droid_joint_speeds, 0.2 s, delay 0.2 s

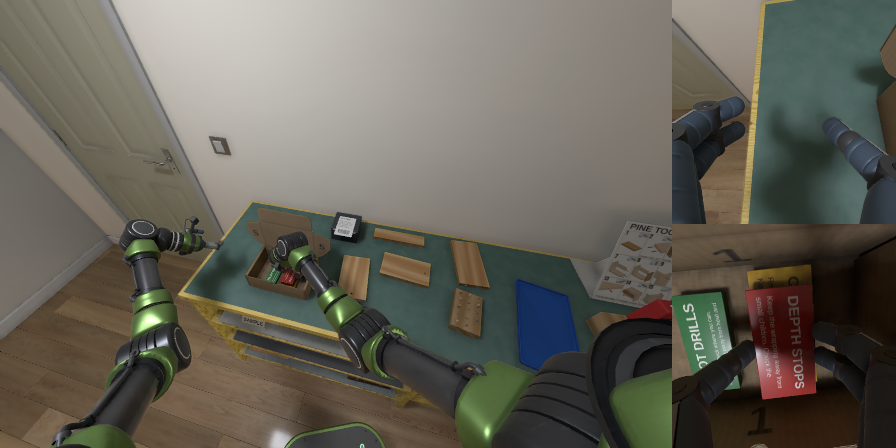R joints -27 34 60 17 -61 134, 662 83 47, 13 -14 -98, -41 -91 8, 45, tips 0 -31 145, 12 31 146, -12 31 146. L joints 23 38 65 49 -100 30, 765 361 169, 70 -17 -69, -43 -88 -22, 65, tips 0 42 145, 12 -41 146, -12 -41 147. Torso joints 682. Base. Camera 116 -10 840, 70 -11 -71, -15 -99 0

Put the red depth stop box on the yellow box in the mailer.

[0.00, 0.00, 0.08, -0.01, -0.07, 0.03, 0.64, 0.000, -0.047, 0.008, 0.000, 0.037, 0.009, 0.000, 0.035, 0.009, 0.00, 0.00, 0.00, 0.00, 0.00, 0.00, 0.48, 0.000, 0.000, 0.000, 0.000, 0.000, 0.000, 0.000, 0.000, 0.000, 0.000, 0.000, 0.000, 0.00]
